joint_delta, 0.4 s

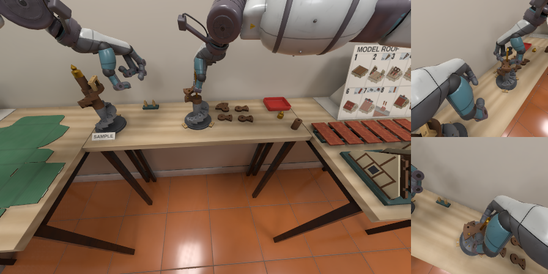R joints 142 38 -99 107 -100 65 -102, 760 -3 156, -16 26 -95, 99 2 -16, 17, tips 25 32 134, 26 83 136, 9 55 81. L joints 151 63 -107 111 103 -52 27, 722 198 203, -12 -26 -96, -90 43 0, 26, tips 24 -26 133, 25 -90 135, 9 -54 93. Torso joints 283. Base. Camera 257 -5 432, 68 -4 -73, -6 -100 0

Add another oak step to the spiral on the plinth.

R478501489506469483514485t500503499i500497499m500500500 L498500499500499502500499t500500500i500499500m500500500 T502 B500500500
